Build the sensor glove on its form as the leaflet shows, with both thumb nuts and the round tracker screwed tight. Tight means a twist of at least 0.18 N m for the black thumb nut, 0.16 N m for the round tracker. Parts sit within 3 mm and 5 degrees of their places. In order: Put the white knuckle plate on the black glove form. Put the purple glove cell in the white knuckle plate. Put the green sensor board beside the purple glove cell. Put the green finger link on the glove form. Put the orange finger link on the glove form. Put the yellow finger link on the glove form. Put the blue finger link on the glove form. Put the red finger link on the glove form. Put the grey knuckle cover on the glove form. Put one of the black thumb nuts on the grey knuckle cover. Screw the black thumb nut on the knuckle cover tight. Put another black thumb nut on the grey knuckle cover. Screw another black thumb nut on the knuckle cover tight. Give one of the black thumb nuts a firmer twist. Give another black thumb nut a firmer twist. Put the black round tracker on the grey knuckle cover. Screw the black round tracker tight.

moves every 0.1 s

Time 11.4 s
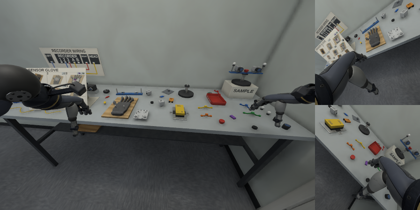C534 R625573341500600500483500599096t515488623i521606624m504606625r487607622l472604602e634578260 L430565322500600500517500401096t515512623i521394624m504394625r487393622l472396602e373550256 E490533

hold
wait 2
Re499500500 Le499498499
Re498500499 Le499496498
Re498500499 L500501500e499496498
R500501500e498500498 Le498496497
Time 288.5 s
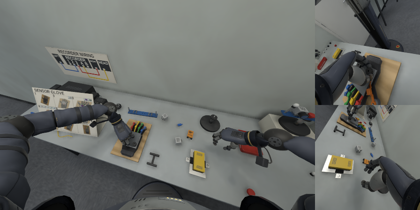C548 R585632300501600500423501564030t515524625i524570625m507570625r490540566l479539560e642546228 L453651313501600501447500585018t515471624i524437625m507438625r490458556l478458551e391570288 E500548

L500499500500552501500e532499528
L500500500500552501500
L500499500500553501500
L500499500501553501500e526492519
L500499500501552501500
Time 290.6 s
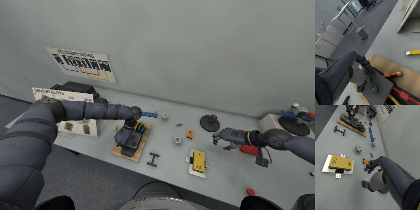C548 R585632300500600500423501564030t515524625i524570625m507570625r490540566l479539560e642546228 L453651314500600500572500569022t514473624i524436625m506436626r490458556l478458551e409567303 E500548

L500500500500497500500t500504500i500495500m500496500
L500501500500478500500i500495500m500495500r500500503l500501504
L500501499500458500500t501501500r500501504l500501503
L500500499500450500500r500501507l501502506e481506487
L499500500500449500500l500501503
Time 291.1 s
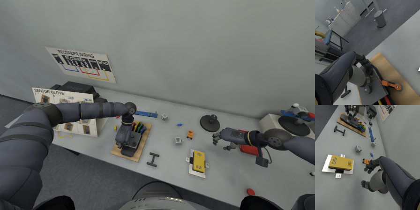C548 R585632300500600500423501564030t515524625i524570625m507570625r490540566l479539560e642546228 L453651313500600500527500596031t515477624i524431625m507431625r490459561l478460555e404569299 E500548

L499500500500448499500r500501504l500500503
L500500499500448499500r500500502l500500502e469500476
L500500500500449499500r500500502
L500500500500449499500
L500500499500448500500l501500501e468497466
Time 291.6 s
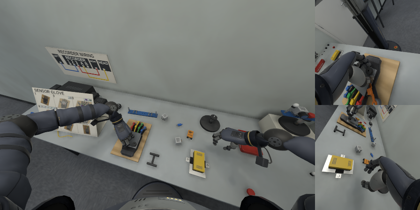C548 R585632300500600500423501564030t515524625i524570625m507570625r490540566l479539560e642546228 L453651314500600500434500576031t515476624i524430625m507430625r490460566l478461558e388570286 E500548

L500500499500448500500
L500500499501448499500
L500500499501450499500e476489468
L500499499501458499500
L501499499501466500500
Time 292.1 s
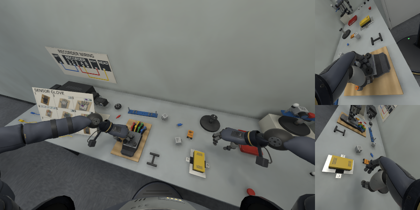C548 R585632301500600500423501564030t515524625i524570625m507570625r490540566l479539560e642546228 L452651314500600500400499492031t515476624i524430625m507430625r490460566l479460559e375566269 E500548

L501500499501470500500
L501500499500471499500e494504484
L501500499500472499500e495514480
L500500499500472500500e496519478
L500500500500470500500e499523479
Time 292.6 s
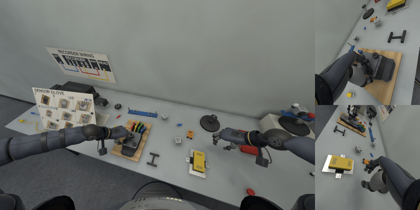C548 R585632300500600500423501564030t515524625i524570625m507570625r490540566l479539560e642546228 L453651313500600499420500441031t515476624i524430625m507431625r490460566l479460559e372570260 E500548

L500500501500466500500
L500500501501462501500e505527486
L500499501501459501500
L500500500500453500500
L500500501500449500500
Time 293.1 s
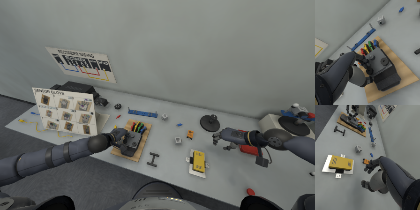C548 R585632301500600500423501564030t515524625i524570625m507570625r490540566l479539560e642546228 L452651313501600499482500402031t515476624i524430625m507431625r490460566l479460559e377586254 E500548

L501500501501448501500
L501500500500456501500e534539512
L501500499499477501500
hold
L500501499500499501500
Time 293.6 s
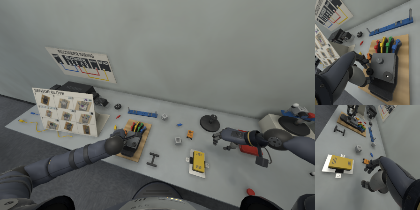C548 R585632300500600500423501564030t515524625i524570625m507570625r490540566l479539560e642546228 L452651314501600500541500409031t515476624i524430625m507431625r490460566l479460559e388601257 E500548

hold
hold
hold
hold
L501501500
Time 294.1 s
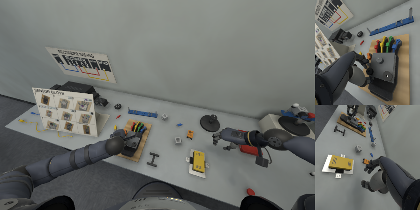C548 R585632300500600500423501564030t515524625i524570625m507570625r490540566l479539560e642546228 L452651313500600500542500409031t515476624i524430625m507431625r490460566l479460559e389601257 E500548

hold
hold
Lt500497500i500502500m500503500
Lt500495500i500505500m500505500
Lt500495500m500505500
Lt500495500i500505500m500505500
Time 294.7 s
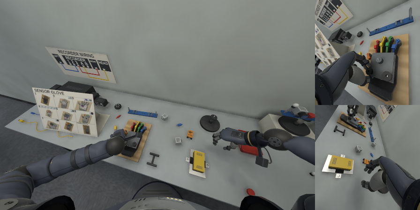C548 R585632300500600500423501564030t515524625i524570625m507570625r490540566l479539560e642546228 L453651313500600500542500409023t515472624i524434625m507435625r490460566l479460559e389601257 E500548

Lt500496500i500505500m500505500
Lt500501500i500505500m500501500
Lt500497499i500501500m500502499
L500501500500504500500t500490498i499503499m499505498r500500498l500500499
L500501500500523500500t501486496i499504498m499507497r500500497l500500497
L500500500500542500500i499505498
